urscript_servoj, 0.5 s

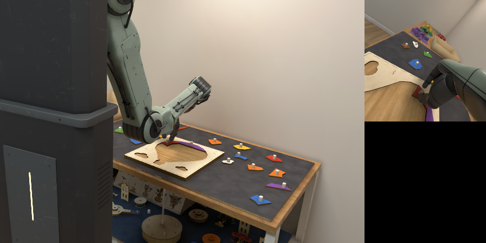R joints 11 18 89 38 -98 -72, 595 27 56, 0 2 -100, 36 93 2, 6, tips 20 37 148, 21 75 150, 9 50 85, -13 48 79. Torso joints 643. Base. Camera -655 -477 579, 89 32 -32, 36 -93 8
servoj([0.1984, 0.3116, 1.5499, 0.6591, -1.7036, -1.2585])
rq_move(241)
set_thumb([0.020, 0.037, 0.148])
set_index([0.021, 0.075, 0.150])
set_middle([0.009, 0.050, 0.085])
set_ring([-0.013, 0.048, 0.079])
set_torso([0.643])
set_base([0.000, 0.000, 0.0000])

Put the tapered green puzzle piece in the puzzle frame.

servoj([0.0895, 0.3299, 1.6033, 0.5641, -1.5786, -0.9446])
rq_move(239)
set_index([0.020, 0.075, 0.150])
set_middle([0.008, 0.051, 0.088])
